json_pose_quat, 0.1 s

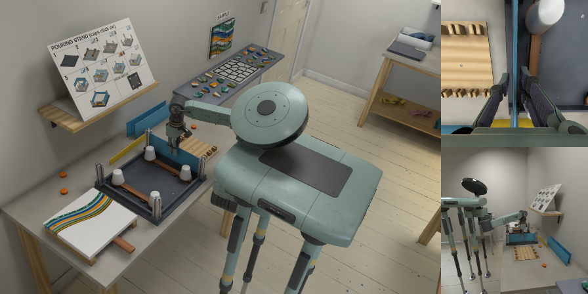R 630 -191 922, 0 1 -100, 0 100 1, 20. Base. Camera -205 956 2085, 36 -70 -62, -84 -54 11
{"arm": {"position": [0.630, -0.191, 0.922], "rotation": [0.001, -0.001, -1.000, -0.006], "gripper": 0.020}, "base": [0.000, 0.000, 0.000]}

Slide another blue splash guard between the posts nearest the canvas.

{"arm": {"position": [0.630, -0.191, 0.925]}}
